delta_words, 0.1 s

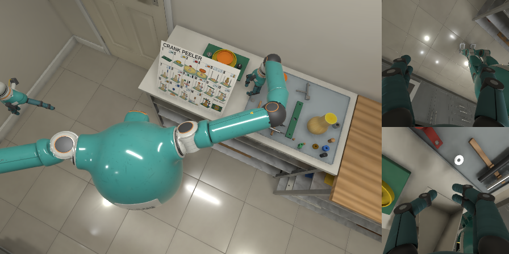R 318 1031 545, -19 98 -5, 30 1 -96, 29, tips 0 -25 145, 12 21 146, -12 21 146. L -689 854 352, 0 100 0, 100 0 9, 126, tips 0 75 145, 12 -74 147, -12 -74 147. Base. Camera 1131, 0 95 30, 100 0 0

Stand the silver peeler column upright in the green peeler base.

R right 31 down 3 near 44 cw 9 tipleft 1 close 1t500501500i500500500m500500500 L right 0 B500500500
